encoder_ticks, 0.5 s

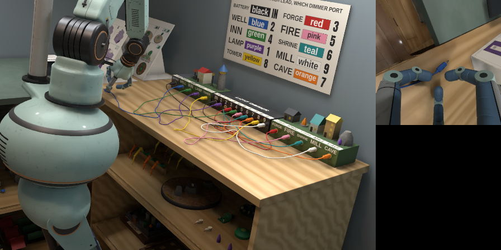R joints -43 42 113 -96 -27 100, 289 453 33, -13 56 -82, 75 59 29, 27, tips 0 -21 132, 19 11 132, -19 11 132. Torso joints 311. Base. Camera -437 -1158 539, 54 77 -34, 84 -54 11
1562,2522,3332,955,1742,3191,27,0,-21,132,19,11,132,-19,11,132,311,0,0,2048

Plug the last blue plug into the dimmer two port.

1528,2572,3282,971,1759,3196,27,0,-22,132,20,11,132,-18,11,132,311,0,0,2048
